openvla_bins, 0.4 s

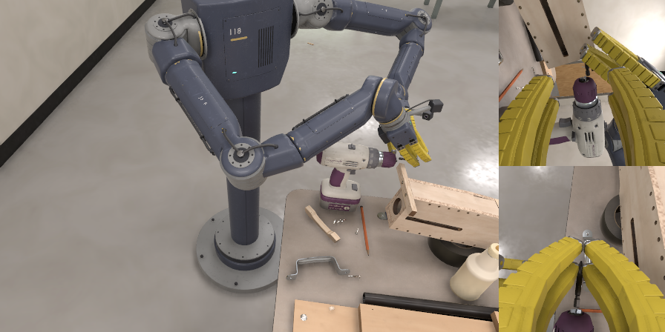R 452 -20 929, 65 60 47, -13 70 -70, 1. L 434 -67 998, -15 69 -70, -1 -71 -70, 57. Camera 852, -1 -71 -70

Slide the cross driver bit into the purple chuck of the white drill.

127 132 131 128 131 128 0 128 128 128 128 128 128 131
